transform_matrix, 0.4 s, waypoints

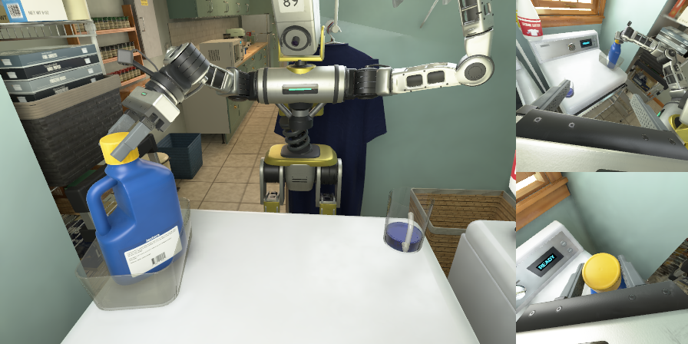R 695 -307 1259, 63 -53 -56, -65 -76 0, 57. L 270 285 1463, 62 -63 -47, -71 -70 0, 110. Camera 1144 30 1453, -87 -16 -46, -15 99 -5
right matrix: 0.429 -0.647 0.631 0.695 -0.365 -0.763 -0.534 -0.307 0.826 -0.001 -0.563 1.259; gripper: 0.057
left matrix: 0.329 -0.710 0.623 0.270 -0.332 -0.704 -0.628 0.285 0.884 0.000 -0.467 1.463; gripper: 0.110

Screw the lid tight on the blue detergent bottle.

right matrix: 0.410 -0.694 0.592 0.696 -0.400 -0.720 -0.567 -0.308 0.819 -0.004 -0.573 1.252; gripper: 0.047
left matrix: 0.330 -0.710 0.622 0.272 -0.332 -0.704 -0.628 0.285 0.884 0.001 -0.468 1.463
